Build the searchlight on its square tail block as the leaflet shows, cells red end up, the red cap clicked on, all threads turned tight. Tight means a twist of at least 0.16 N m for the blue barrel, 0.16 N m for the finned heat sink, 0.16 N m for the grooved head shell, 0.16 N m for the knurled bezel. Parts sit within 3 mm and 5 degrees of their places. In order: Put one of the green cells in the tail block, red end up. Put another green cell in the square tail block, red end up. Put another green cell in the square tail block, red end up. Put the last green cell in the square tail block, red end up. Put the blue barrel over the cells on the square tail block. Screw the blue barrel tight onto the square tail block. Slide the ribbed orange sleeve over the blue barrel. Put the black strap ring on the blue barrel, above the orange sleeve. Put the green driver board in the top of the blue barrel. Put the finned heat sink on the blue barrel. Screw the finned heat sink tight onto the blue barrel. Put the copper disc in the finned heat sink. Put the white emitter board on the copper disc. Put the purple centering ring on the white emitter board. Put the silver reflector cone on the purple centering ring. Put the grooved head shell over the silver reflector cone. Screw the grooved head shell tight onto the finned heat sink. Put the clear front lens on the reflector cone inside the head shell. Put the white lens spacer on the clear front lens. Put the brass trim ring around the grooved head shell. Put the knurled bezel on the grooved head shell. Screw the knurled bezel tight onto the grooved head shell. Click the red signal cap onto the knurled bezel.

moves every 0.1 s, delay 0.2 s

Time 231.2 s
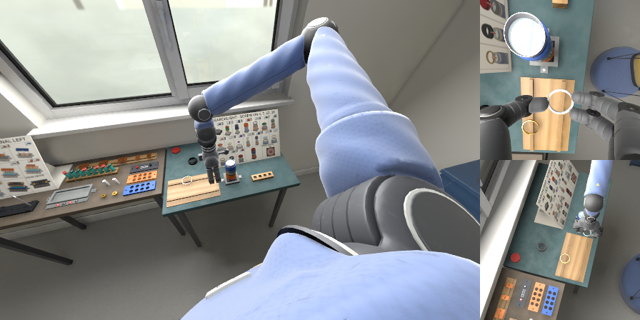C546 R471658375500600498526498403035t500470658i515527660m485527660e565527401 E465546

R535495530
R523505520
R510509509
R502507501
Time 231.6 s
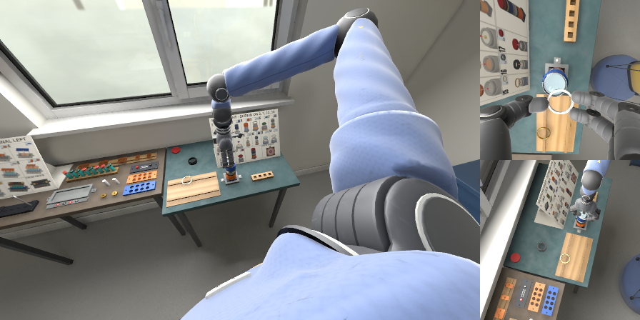C547 R486648389500600498526498403035t500470658i515527660m485527660e585523396 E465546

hold
R500500499
R500499499
hold
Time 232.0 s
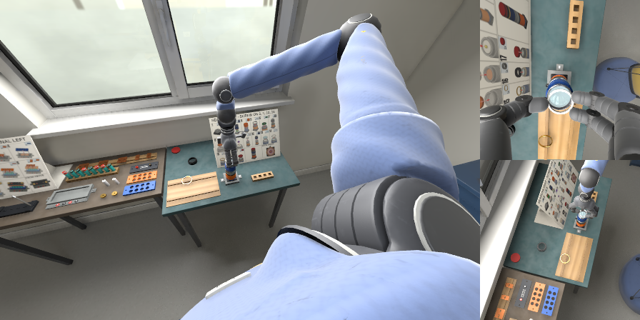C547 R489652391501600498526497403035t500470658i515527660m485527660e587525396 E465546

hold
R499503499
R500507500
R500506500t500501500i500499500m500499500
R500501499t500499500i500501500m500501500
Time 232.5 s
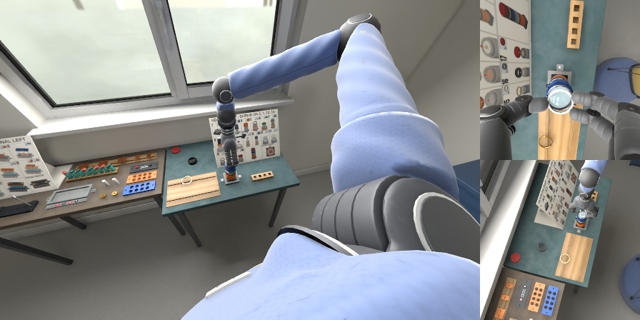C547 R489652391501600498526498403035t500470658i515527660m485527660e587526396 E465546

Rt500498500i500502500m500503500
Rt500496500i500504500m500504500
Rt500494500i500506500m500507500
Rt500496500i500505500
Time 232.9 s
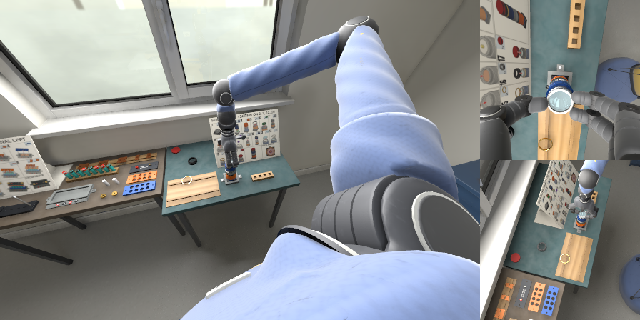C547 R489654392501600498526498403036t500469659i515528660m485528660e587527396 E465546

hold
Ri500502500
hold
hold
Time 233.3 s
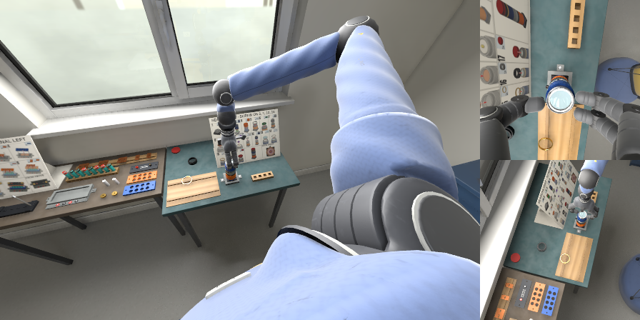C547 R489654392501600498526498403048t500464658i515534660m485534660e587527396 E465546

Rt500498503i500502503m500502503
Rt500489511i500514512m500514512
Rt500471518i500534518m500534518
Rt500455515i500541514m500541514
Rt500464507i500534506m500534506
hold
